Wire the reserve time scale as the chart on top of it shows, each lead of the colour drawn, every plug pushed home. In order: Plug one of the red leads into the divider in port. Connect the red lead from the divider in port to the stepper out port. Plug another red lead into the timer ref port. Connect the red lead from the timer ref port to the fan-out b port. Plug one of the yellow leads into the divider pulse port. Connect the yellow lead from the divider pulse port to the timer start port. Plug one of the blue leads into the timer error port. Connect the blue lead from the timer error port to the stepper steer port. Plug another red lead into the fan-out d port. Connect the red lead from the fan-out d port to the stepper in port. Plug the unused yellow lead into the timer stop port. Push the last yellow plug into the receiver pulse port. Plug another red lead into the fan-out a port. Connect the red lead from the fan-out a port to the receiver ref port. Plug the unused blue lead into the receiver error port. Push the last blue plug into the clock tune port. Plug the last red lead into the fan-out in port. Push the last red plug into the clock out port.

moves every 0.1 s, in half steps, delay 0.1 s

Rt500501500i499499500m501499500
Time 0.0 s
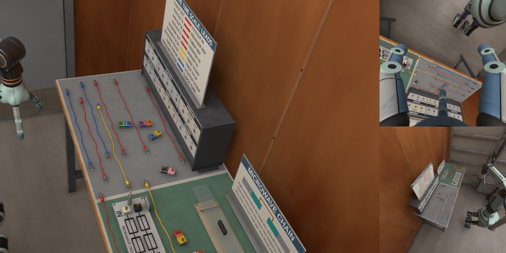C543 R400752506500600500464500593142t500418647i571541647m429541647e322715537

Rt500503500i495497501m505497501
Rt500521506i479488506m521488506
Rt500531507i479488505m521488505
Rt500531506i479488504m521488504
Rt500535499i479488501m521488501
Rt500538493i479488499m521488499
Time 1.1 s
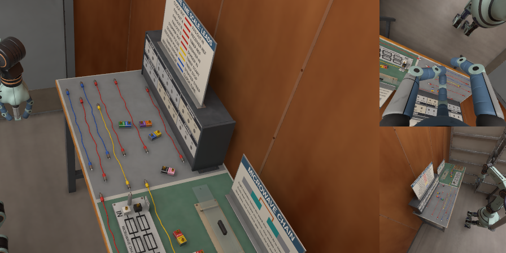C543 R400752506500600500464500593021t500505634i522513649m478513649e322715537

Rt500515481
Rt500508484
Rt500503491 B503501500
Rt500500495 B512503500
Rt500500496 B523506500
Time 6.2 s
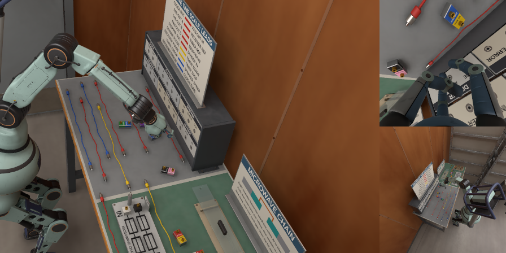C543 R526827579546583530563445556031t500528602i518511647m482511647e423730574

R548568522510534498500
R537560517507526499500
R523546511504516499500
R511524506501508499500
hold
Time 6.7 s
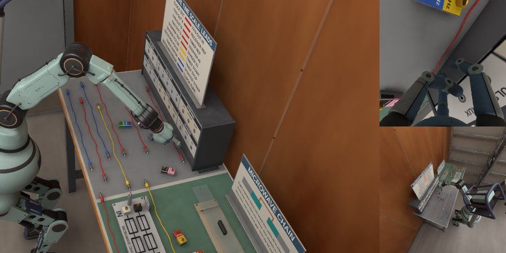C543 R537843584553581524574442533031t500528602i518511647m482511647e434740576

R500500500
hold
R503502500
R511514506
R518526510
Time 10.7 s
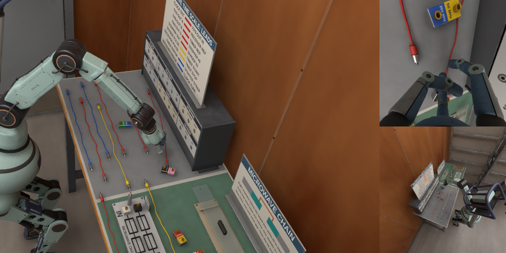C543 R520841575533592521593471479031t500528602i518511646m482510647e429735574

R504494496493532518500
R506494494490534516500
R506496494489534514500
R506498494489534511500
R504500496486534509500
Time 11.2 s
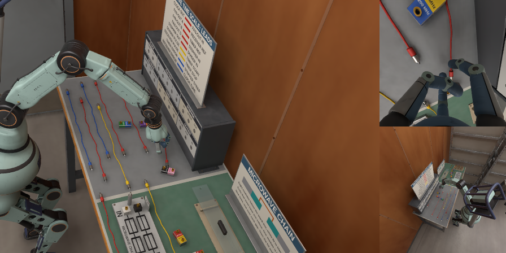C543 R521840573522597506586483452031t500528602i518511646m482510647e431737576

R504500496485534507500
R504500496483532506500
R504502496483532503500
R504502496480534500500
R504502496480534497500
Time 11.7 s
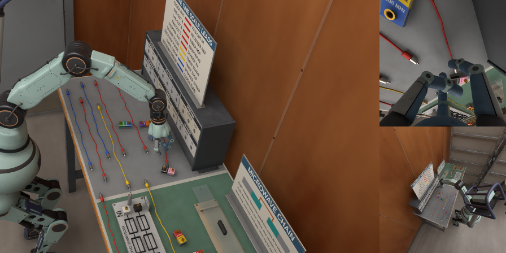C543 R522840571516598485568478430031t500528602i518511646m482510647e435740580

R504502499480532495500
R503502497479530493500
R503502497479530490500
R504504496479530487500
R503504497479528487500
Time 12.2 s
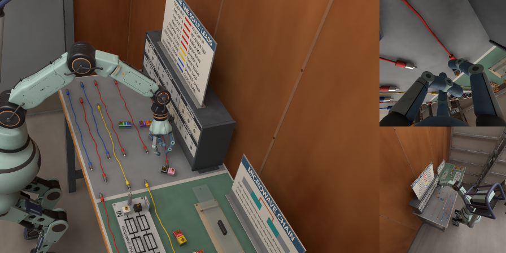C543 R523841570514592463544461419031t500528602i518511646m482510647e437744585

R503504497479526485500
R501510496480522486500
R503516494486516489500
R504512496491510492500
hold
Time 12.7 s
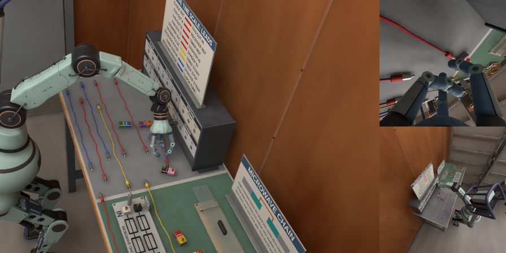C543 R524843568514583445522444420031t500528602i518511646m482510647e440748590

R500502500
hold
hold
R500494500504492504500
R499488499509484511500
R497486497513478515500
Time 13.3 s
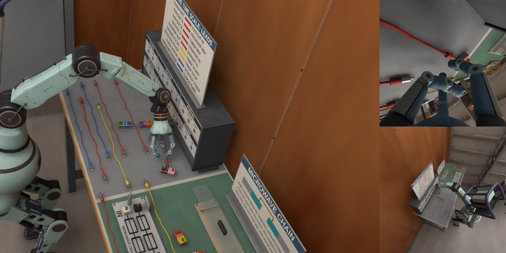C543 R524843568515583446523444421031t500528602i518511646m482510647e440748590

R500490497517474517500
R501492499519472515500
R501494499518470513500
R500494500518468510500
R499492499517466508500
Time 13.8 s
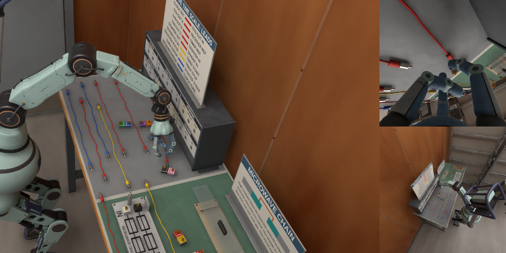C543 R524841568515591462549460423031t500528602i518511646m482510647e438744585

R499492499516466507500
R501492499514466506500
R500494500514466503500
R500494500513466501500
R501494501513466498500
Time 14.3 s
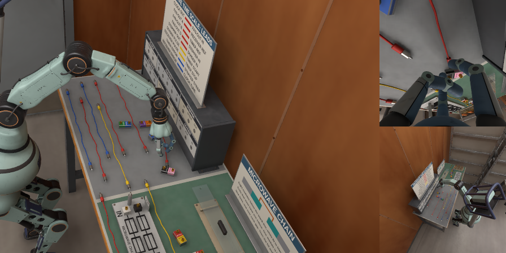C543 R524839568519596481574473438031t500528602i518511646m482510647e435740580

R501496504511464497500
R501500504510464496500
R501502504508464494500
R499502504507464493500
R500502503506466491500
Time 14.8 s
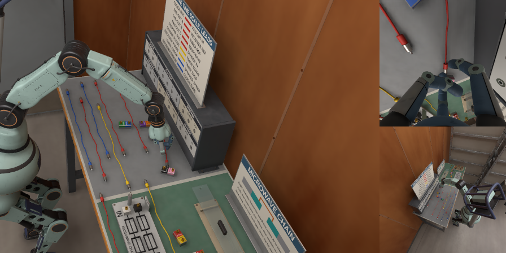C543 R525838570526597498590475464031t500528602i518511646m482510647e432738577

R501504504504464490500
R501506504504464490500
R499506504503466489500
R499506504501466484500
R500506506497466483500
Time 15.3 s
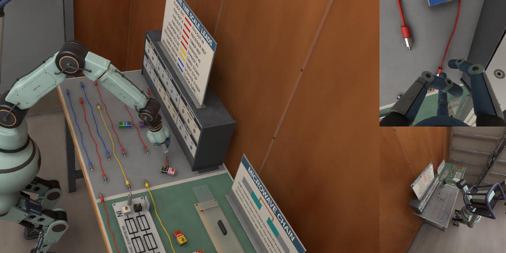C543 R525839571533594511594467493031t500528602i518511646m482510647e431736575

R501506504496466484500
R501506504494466483500
R500508503493468482500
R500510506493472485500
R500516508491480489500
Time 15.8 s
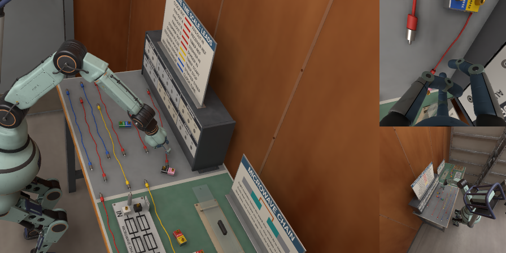C543 R526841573543588519585453524031t500528602i518511646m482510647e429735573

R501514507494488494500
R500506503
hold
R500500500
hold
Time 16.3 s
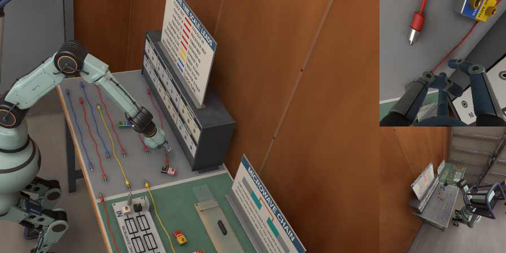C543 R526843574546587520580450534031t500528602i518511646m482510647e430736574

R507510504
R517522508
R518528507
R509526503
R500518500
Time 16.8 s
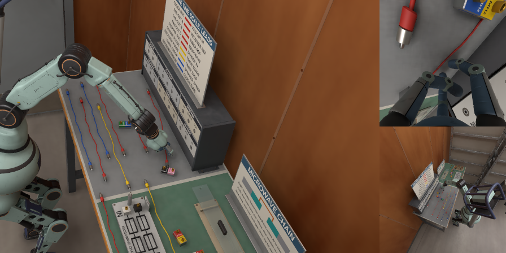C543 R529848575545587520580451534031t500528602i518511646m482510647e433739574

R497510500500500497500
R496506499
R491504497500500500500
R483504492
R473504488m499497499
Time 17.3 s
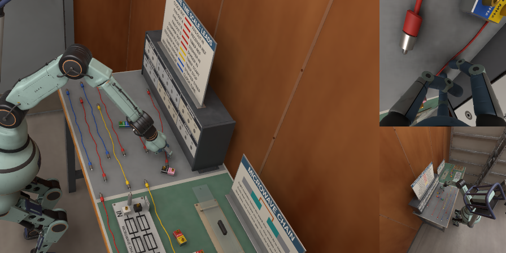C543 R528850575546586520579450534032t500528602i518512646m482512647e434739574

R469502486m499495499
R467502488i500498500m499494499
R479494490m499494500
R494482497
R503480500m500500501
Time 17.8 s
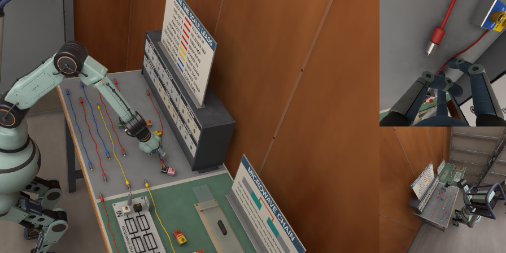C543 R521849572546586520579450534030t500528602i518511646m481506646e430736573

Rm501504500
hold
Rm501503500
hold
hold
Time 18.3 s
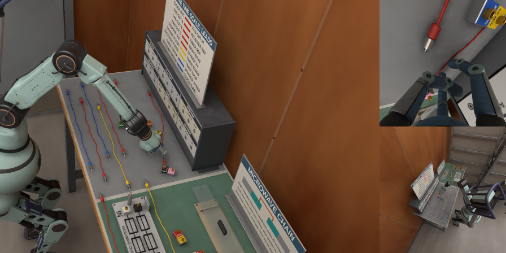C543 R521847572546586520580450534030t500528602i518511646m482510646e429735573

hold
R500492500506510506500
R500484500510520510500
R501484499511526514500
R501490499511528517500
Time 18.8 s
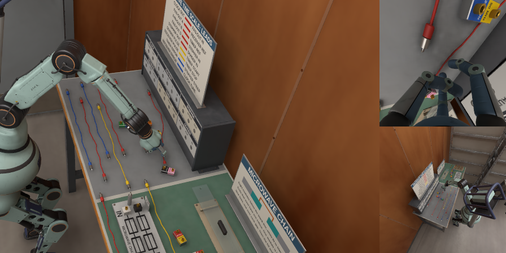C543 R521844572544588520585452523030t500528602i518511646m482510647e428735573

R501492499511530517500
R504490499510530515500
R504490499507532515500
R503490497506532517500
R504490499504532516500
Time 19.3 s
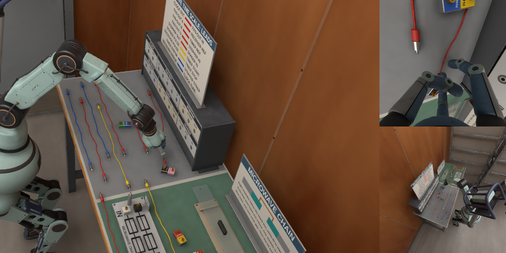C543 R522842571535592516594465493031t500528602i518511646m482510647e429735573

R504492499502534516500
R504494496500534514500
R504494496499534513500
R504494496497534511500
R506496494496536510500
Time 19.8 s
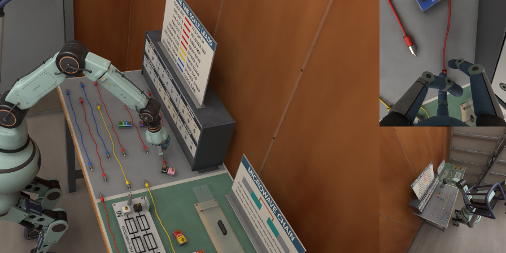C543 R523840570527596508590478464031t500528602i518511646m482510647e431737575

R507496496494536509500
R507496496493534507500
R504498496492536506500
R504500496490536504500
R506500494492534503500
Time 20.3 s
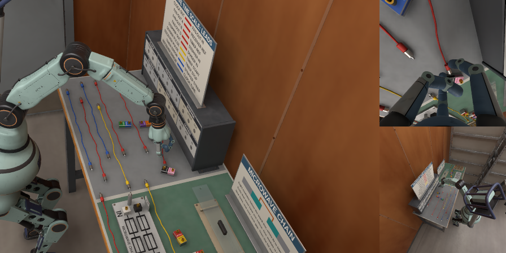C543 R524839568520598494575481436030t500528602i518511646m482510647e434739577

R506500494490536502500
R507502496489536500500
R506502497487534499500
R506502497486532497500
R504502496486534494500
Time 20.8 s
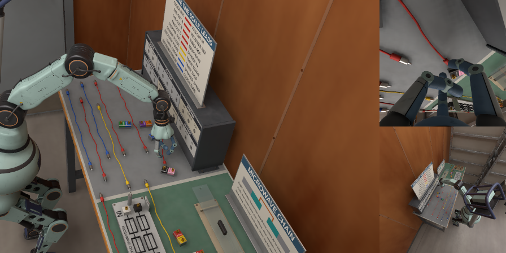C543 R525839566515597479551474418031t500528602i518511646m482510647e437742580

R504502496487534493500
R504502496487532493500
R504504496486532492500
R504506496484532490500
R504512496486524492500
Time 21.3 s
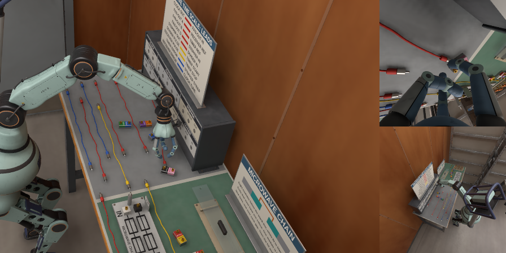C543 R526840564512592462521461410031t500528602i518511646m482510647e440746583

R506514494490516493500
R503510497496508496500
R501504499497504500500
hold
hold
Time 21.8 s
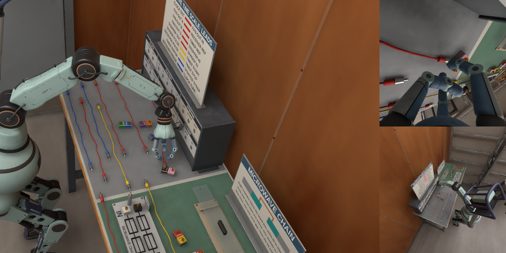C543 R527842563512589456510455411030t500528602i518511646m482510647e442749585

R503514503489494503500
R504528501479488504500
R504532501479488504500
R503528503484490504500
R503522503490494504500
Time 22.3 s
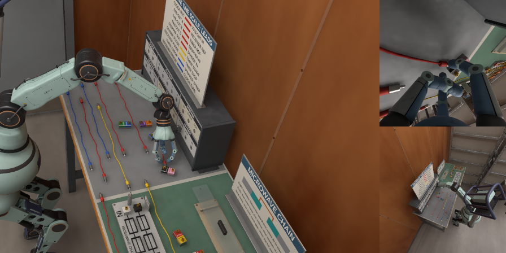C543 R527847563514584447518445418030t500528602i518510646m482510647e444752587

R500516500494500503500
R497510500
R496504499
R500500500
R503500500
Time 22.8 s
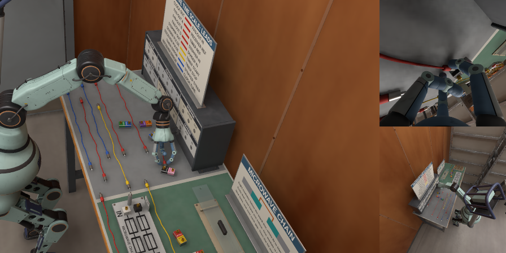C543 R527850563514582445519443420030t500528602i518510646m482510647e445753589

R504502501
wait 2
R503502500m499500500
R503504500
Rm498500500
Rm498500501
hold
Rm499499502
hold
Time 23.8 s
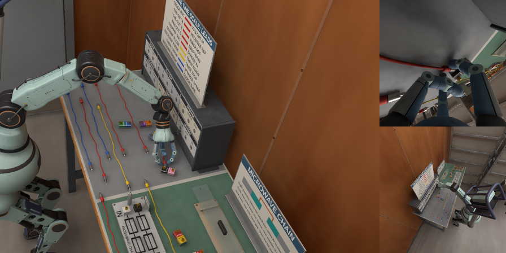C543 R527850563514582445519443420031t500528602i518511646m482511647e445754589

R504500501m499498502
R507500501
R507500501m497498501
R506500503m497499500
Rm497500499
Rm497500498
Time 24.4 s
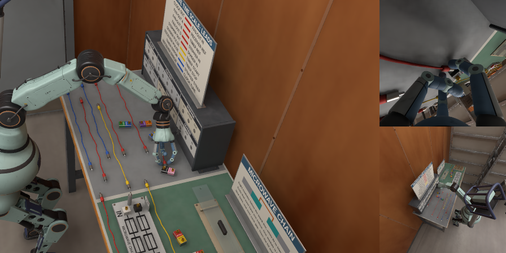C543 R528850563515582444520442421031t500528602i518511646m482510647e445754589

Ri492495501m497501499
Ri482490490m502500500
Ri491494495m514494496
Ri502500501m518491491
Ri489494494m518491490
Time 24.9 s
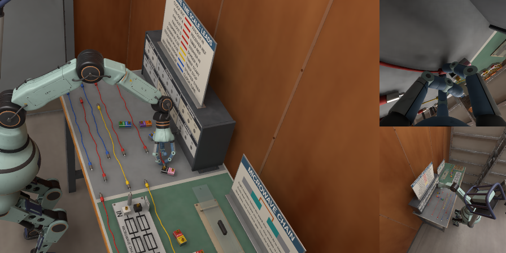C543 R528850563515582445520443421021t500528602i508503642m484509645e445754589

Ri482492487m517491489
Rm517492488
Ri482493487
Rt500500498i483495489m518495489
Ri483497490m518496490
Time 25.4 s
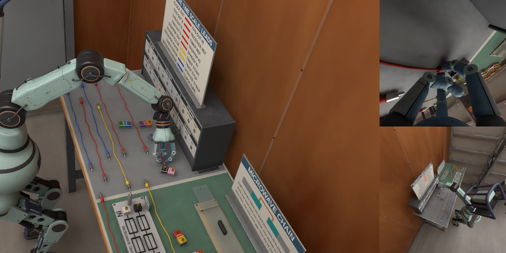C543 R528849563515582444520442421017t500528602i510501642m488503641e445754589

hold
hold
R504488504
R503472503
R501448504504498501500
R496430504510490504500
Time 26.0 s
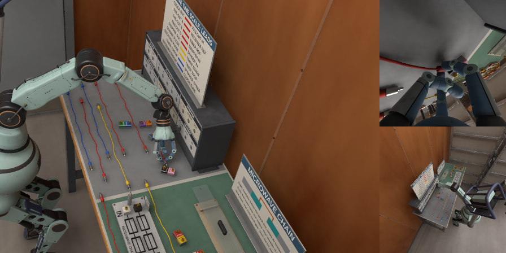C543 R528846563515582444521442421017t500528600i510500642m489502641e444752589

R483410500511484506500
R473400499513478507500
R459398502513474507500
R446402503511472506500
R432412506511472506500
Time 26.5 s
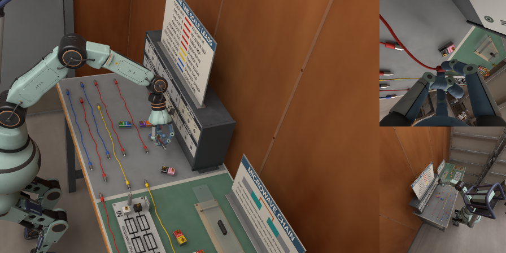C543 R521821564522588457540452422017t500528600i510499642m489502641e429736585

R422424508510470507500
R410434509509468508500
R402448508507468510500
R397460508506468508500
R394472511506470508500
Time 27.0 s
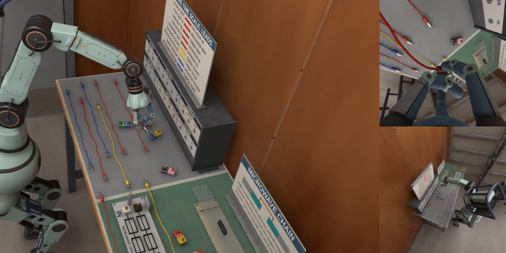C543 R498803567528592472564460434017t500528600i510499642m489502641e401719581

R391476511507468507500
R398480509507468504500
R429480506504474501500
R473480504503478500500
R538488501501484499500
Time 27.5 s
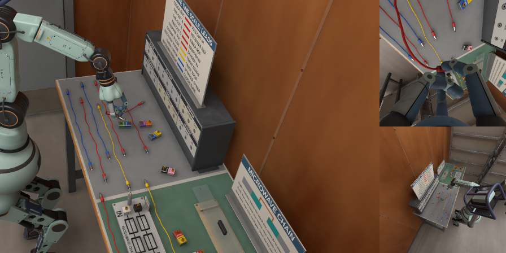C543 R474796571533593485580464453017t500528600i510499642m489502641e372714579

R583494495501488499500
R585500477501484499500
R562502460500478497500
R560504458499472493500
R577510467499470493500
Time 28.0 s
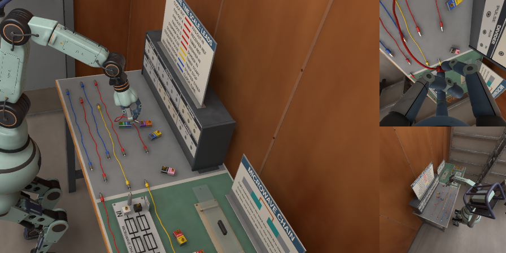C543 R491795565536593491587463467017t500528600i510499642m489502641e384715580

R597516475499472493500
R604520479497472492500
R604528482497470489500
R602536485497470489500
R595550492497470492500
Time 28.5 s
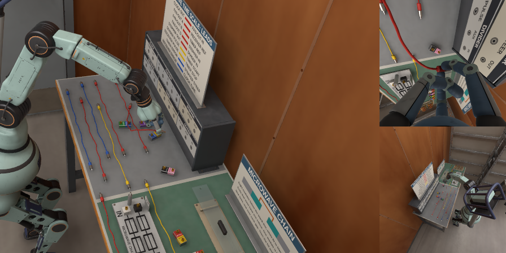C543 R518801559544590501590456493017t500528600i510499642m489502641e406721576

R588564502496470493500
R572580512497470494500
R557586519497470497500
R544572518497474497500
R536556518499480496500
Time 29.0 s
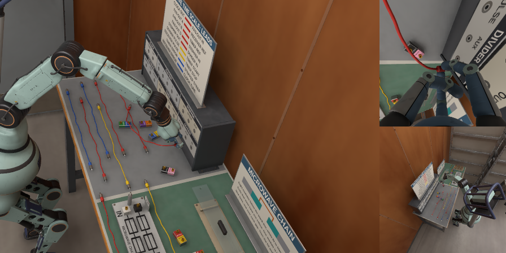C543 R539820560545589511587454519017t500528600i510499642m489502641e428735571

R527534515500488497500
R521516513
R513506507
hold
R500500500
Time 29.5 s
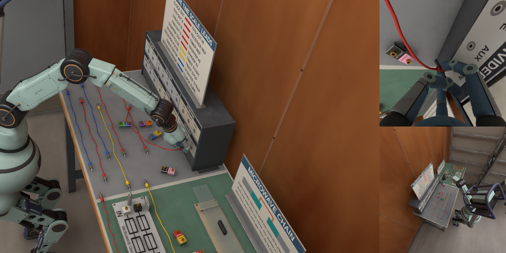C543 R545826563545588514584453526017t500528600i510499642m489502641e436742570

hold
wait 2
R504498501501502499500
R507498501501504499500
R510498504500504500500
R511500506
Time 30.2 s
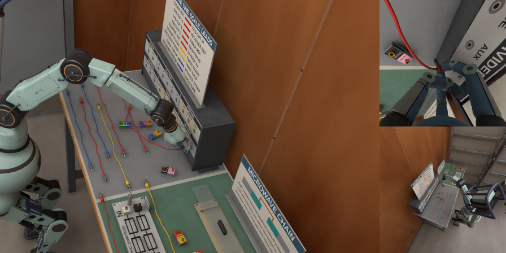C543 R545826563546588513584452524017t500528600i510499642m489502641e436742570

R511500506
R511500506500500503500
R511500506
R513502507500500500500
hold
